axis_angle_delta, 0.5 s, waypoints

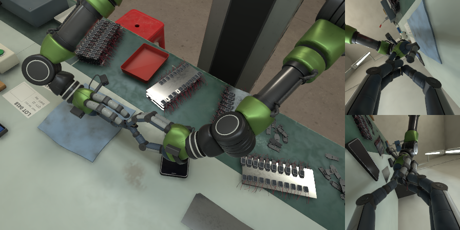R 431 -84 115, -5 99 9, 17 -8 98, 22, tips 0 -20 145, 12 19 146, -12 19 146. L 426 -54 120, 16 -98 -8, 55 16 -82, 0, tips 0 8 145, 12 -7 146, -12 -8 146. Camera 637 151 621, -49 -25 -84, -56 82 9

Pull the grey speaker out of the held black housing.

right position: 0.1 -2.0 -0.2; thumb: 0.0 0.0 0.0; index: 0.0 0.0 0.0; middle: 0.0 0.0 0.0
left gripper: 0.0; thumb: 0.0 -0.4 -0.3; index: 0.0 0.4 -0.2; middle: 0.0 0.4 -0.2
